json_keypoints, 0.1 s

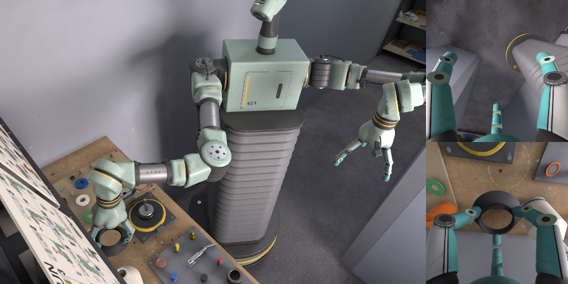R 505 -525 114, 11 -14 -98, 97 24 7, 62, tips 0 -39 146, 34 19 146, -34 19 146. L 404 240 261, 0 0 -100, 0 -100 0, 142, tips 0 82 147, 71 -41 147, -71 -41 147. Base. Camera 974 -329 929, -71 13 -69, 12 99 5
{"right": {"points": [492.0, -508.1, 231.8, 465.5, -534.3, 110.6, 544.9, -514.8, 116.7], "thumb": [0.0, -39.2, 146.2], "index": [33.9, 19.2, 146.2], "middle": [-33.9, 19.1, 146.0]}, "left": {"points": [404.4, 239.8, 381.1, 404.3, 158.9, 261.0, 404.0, 321.0, 261.2], "thumb": [0.0, 82.0, 146.6], "index": [71.1, -41.0, 146.5], "middle": [-71.1, -41.0, 146.5]}, "base": [0.0, 0.0, 0.000]}

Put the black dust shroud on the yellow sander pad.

{"right": {"points": [441.9, -474.1, 250.2, 419.9, -495.7, 129.4, 485.4, -479.7, 133.5], "thumb": [0.0, -28.3, 143.3], "index": [18.6, 10.3, 141.1], "middle": [-19.0, 11.3, 142.1]}, "left": {"points": [404.2, 240.2, 381.1, 404.2, 159.2, 261.1, 403.9, 321.3, 261.2]}, "base": [0.1, 0.2, 0.000]}
